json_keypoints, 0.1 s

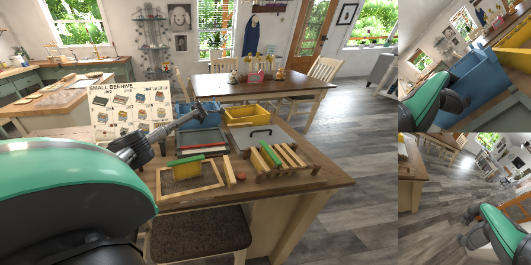R 382 -404 1271, -1 0 -100, 100 0 -1, 28, tips 15 26 124, 24 68 126, 6 68 125, -10 40 66, -21 39 60. L 634 610 982, 25 28 -93, -62 -69 -37, 11, tips 15 -35 124, 21 -61 125, 4 -60 126, -13 -60 122, -27 -67 109. Base. Head 45 32. Camera 82 63 1419, 58 59 -55, 70 -71 -3
{"right": {"points": [382.8, -404.6, 1390.8, 358.0, -404.3, 1271.0, 405.8, -404.4, 1270.7], "thumb": [15.1, 25.6, 124.1], "index": [23.7, 68.3, 125.5], "middle": [6.1, 68.5, 125.2], "ring": [-9.8, 39.9, 65.9], "little": [-21.1, 38.7, 59.9]}, "left": {"points": [604.6, 576.9, 1093.0, 624.7, 599.9, 975.9, 643.7, 621.1, 987.4], "thumb": [15.5, -35.0, 123.7], "index": [21.0, -61.3, 125.2], "middle": [4.1, -60.0, 125.8], "ring": [-12.9, -60.4, 121.9], "little": [-27.1, -67.5, 109.0]}, "base": [0.0, 0.0, 0.000], "head": [0.777, 0.558]}

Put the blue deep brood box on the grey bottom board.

{"right": {"points": [382.4, -405.1, 1390.8, 357.4, -404.7, 1270.9, 405.7, -404.9, 1270.6], "thumb": [14.4, 25.0, 124.1], "index": [23.6, 67.4, 125.4], "middle": [6.0, 67.7, 125.2], "ring": [-9.8, 39.9, 65.4], "little": [-20.8, 38.6, 59.9]}, "left": {"points": [603.8, 575.8, 1097.7, 627.5, 602.9, 982.8, 640.1, 616.9, 990.4], "thumb": [18.1, -58.5, 113.7], "index": [20.3, -47.5, 120.5], "middle": [4.5, -50.7, 122.0], "ring": [-12.4, -55.6, 120.4], "little": [-27.1, -66.9, 108.5]}, "base": [-0.1, 0.1, 0.000]}
